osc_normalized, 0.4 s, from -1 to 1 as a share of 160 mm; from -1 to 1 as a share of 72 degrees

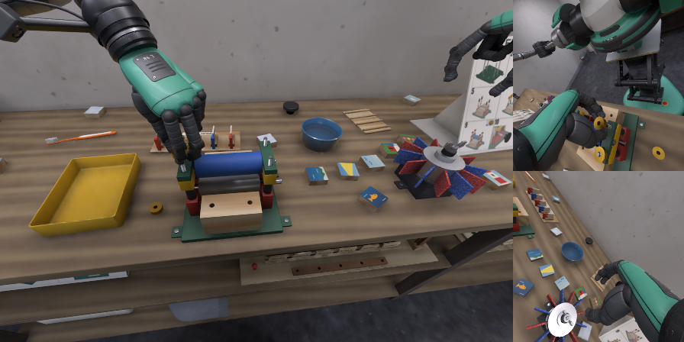R 499 -454 244, 0 0 -100, 91 42 0, 57, tips 15 11 125, 24 82 126, 6 83 126, -10 40 66, -21 40 59. L 429 77 178, -1 -1 -100, 71 70 -1, 19, tips 14 -28 125, 24 -60 125, 7 -64 126, -10 -43 56, -22 -42 51. Base. Head -7 36. Camera 163 -11 394, 69 -10 -71, -12 -99 2

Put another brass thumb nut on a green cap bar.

[0.000, 0.000, 0.000, 0.000, 0.000, 0.000, -0.19, 0.000, 0.000, 0.000, 0.000, 0.000, 0.000, 0.000, 0.000, 0.000, 0.000, 0.000, 0.000, 0.000, 0.000, 0.000, -0.006, 0.010, -0.050, -0.002, -0.009, 0.006, 0.92, 0.000, 0.000, 0.000, 0.000, 0.000, 0.000, 0.000, 0.000, 0.000, 0.000, 0.000, 0.000, 0.000, 0.000, 0.000, 0.000, 0.000, 0.000, 0.000, 0.000]
